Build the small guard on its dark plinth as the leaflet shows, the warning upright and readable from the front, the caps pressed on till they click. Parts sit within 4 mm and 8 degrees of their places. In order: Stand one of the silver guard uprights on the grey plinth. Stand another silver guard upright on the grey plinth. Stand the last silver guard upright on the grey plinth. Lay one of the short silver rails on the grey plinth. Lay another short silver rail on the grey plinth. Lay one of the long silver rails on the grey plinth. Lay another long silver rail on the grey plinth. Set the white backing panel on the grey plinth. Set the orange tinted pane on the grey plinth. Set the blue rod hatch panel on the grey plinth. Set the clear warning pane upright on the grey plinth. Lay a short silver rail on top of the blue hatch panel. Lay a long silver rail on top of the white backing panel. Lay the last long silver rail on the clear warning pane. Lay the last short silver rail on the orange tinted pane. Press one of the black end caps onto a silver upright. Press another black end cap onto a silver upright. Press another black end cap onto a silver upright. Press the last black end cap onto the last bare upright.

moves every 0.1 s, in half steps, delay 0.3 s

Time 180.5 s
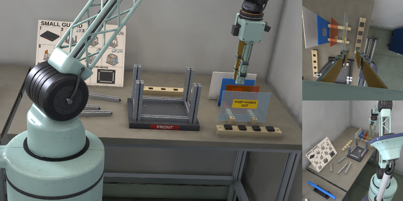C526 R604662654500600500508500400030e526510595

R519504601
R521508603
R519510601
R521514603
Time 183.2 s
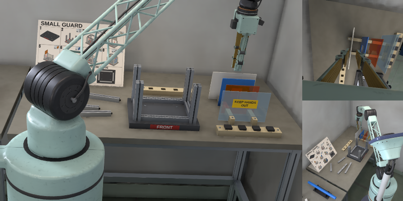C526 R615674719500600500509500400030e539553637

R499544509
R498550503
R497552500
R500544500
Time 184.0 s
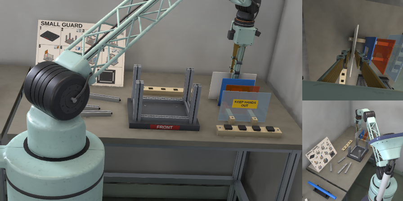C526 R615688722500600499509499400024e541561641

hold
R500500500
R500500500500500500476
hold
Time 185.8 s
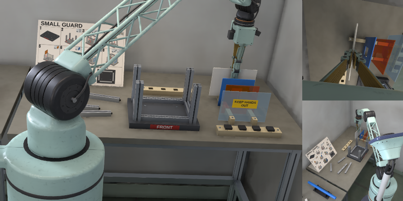C526 R615686722500600500509500400003e541559640

R426432466
R425432464
R425432464
R426432466
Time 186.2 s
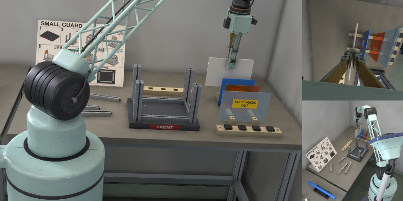C526 R605672717501600501509501400003e532543634

R426432466
R425434464
R422440462
R418448460
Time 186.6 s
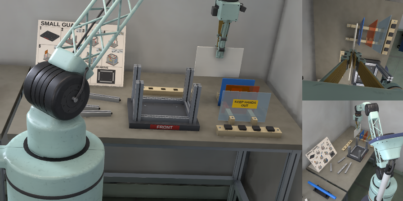C526 R589657710502600501509501400003e519525625

R412456458
R411464457
R408476457
R404484455
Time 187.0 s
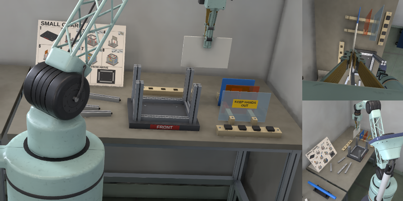C526 R572645702502600501509501400003e506510615

R406488456
R407490455
R417492459
R428496467
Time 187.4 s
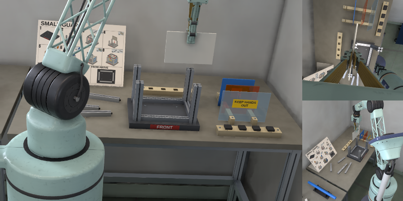C526 R552639692502600501509501400003e493499605

R450506477
R470518487
R489520495
R498514499
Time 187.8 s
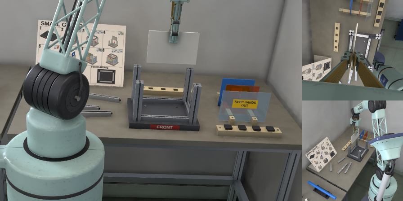C526 R534638683502600501509501400003e482491596

R500506500
hold
hold
hold
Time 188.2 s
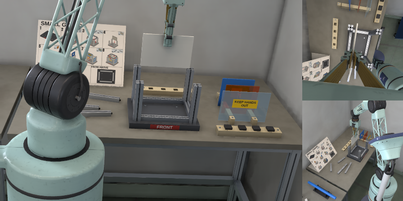C526 R530641681500600500509500400003e481491596

hold
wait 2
R499500516
R498502530
R498506538
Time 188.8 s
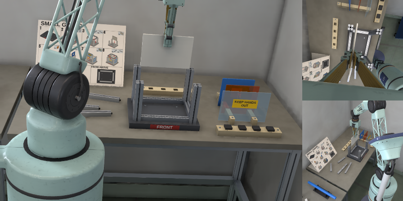C526 R530641681500600500509500400003e481491597

R497508532
R497512518
R501516506
R501514498
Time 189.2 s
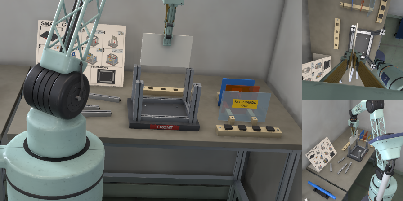C526 R530642687500600499508499400003e482493601

R501510498
R500506500
hold
hold
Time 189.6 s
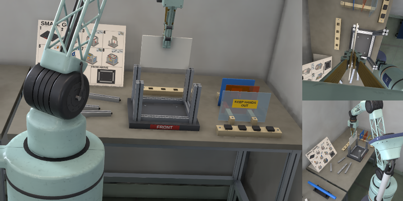C526 R530646689500600500508500400003e483495603

hold
R500514500
R500532500
R500556500
R501570498
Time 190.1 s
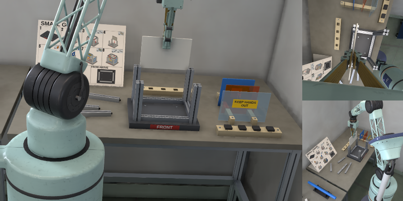C526 R530646689500600500509500400003e483495604

R501578498
R500578497
R498576499
R498572499
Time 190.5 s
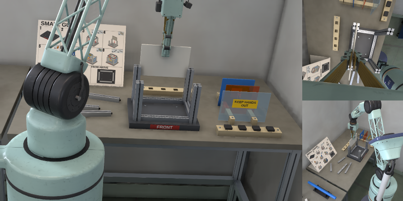C526 R530657689500600499509499400003e486499609

R498558499
R500542497
R501528498
R500520500
